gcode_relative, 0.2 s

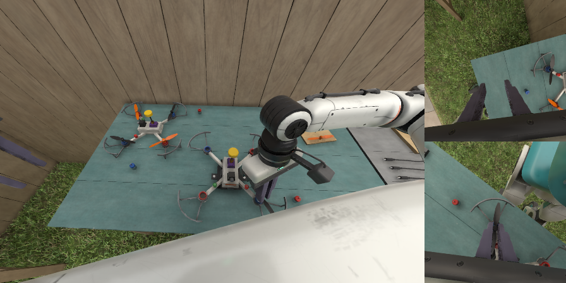R 224 -186 95, -23 -5 -97, -23 97 1, 12. L 380 380 199, 0 0 -100, 92 -38 0, 45. Base. Camera 142 -17 514, 58 -14 -80, -23 -97 0

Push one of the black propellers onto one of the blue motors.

T1 G91 G1 X0.0 Y0.1 Z-5.3 A0.0 B0.0 C0.0 S0.0
